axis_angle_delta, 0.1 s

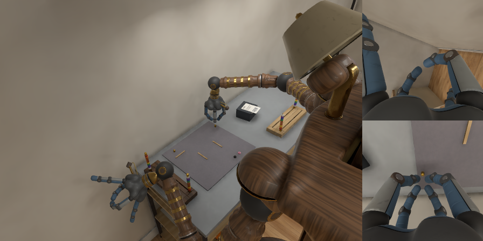R 788 -368 923, 0 0 -100, 76 65 0, 24, tips 0 -22 179, 21 0 179, 0 21 179, -21 0 179. L 646 509 1066, 43 83 -36, 79 -54 -28, 12, tips 0 16 163, 144 0 159, 0 -16 163, -143 0 160. Base. Camera -98 653 2023, 60 -49 -63, -69 -72 -10

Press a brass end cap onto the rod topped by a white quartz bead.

right position: 0.0 0.0 -0.4; gripper: 2.4; thumb: 0.0 0.0 0.0; index: 0.1 0.0 0.0; middle: 0.0 0.1 0.1; ring: -0.1 0.0 0.1
left position: 0.0 0.0 0.0; thumb: 0.0 0.0 0.0; index: 0.2 0.0 -0.2; middle: 0.0 0.0 -0.1; ring: -0.4 0.0 -0.4
base: 0.0 0.0 0.0
